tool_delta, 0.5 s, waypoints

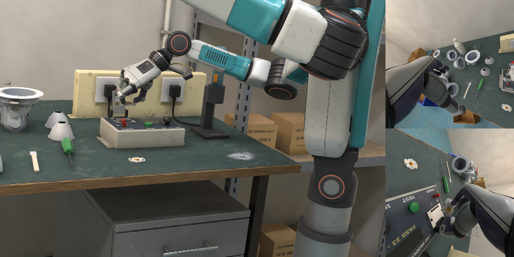R -140 407 1678, -34 90 26, -64 -2 -77, 15, tips 17 23 104, 17 73 106, 7 33 77, -8 30 70, -17 31 63. L -190 73 1463, 0 100 0, 95 0 -30, 93, tips 15 10 122, 21 -103 119, 4 -105 123, -13 -106 119, -28 -102 98. Camera 517, 3 26 96, 99 -11 0

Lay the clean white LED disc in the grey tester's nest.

R486500507499499499485t500503499i500497499m500500500r500500498l500500501 L501503500
